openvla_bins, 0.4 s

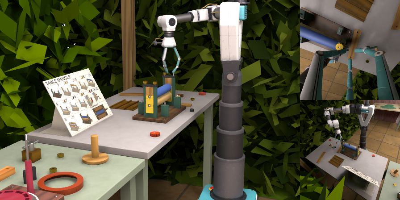R 112 -172 2474, 1 97 23, 50 -21 84, 34, tips 0 -21 199, 21 12 199, -21 12 200. Base. Camera 634, -1 -97 -24

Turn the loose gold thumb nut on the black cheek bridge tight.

104 129 124 128 128 128 53 128 127 128 128 128 128 128 128 128 128 128 128
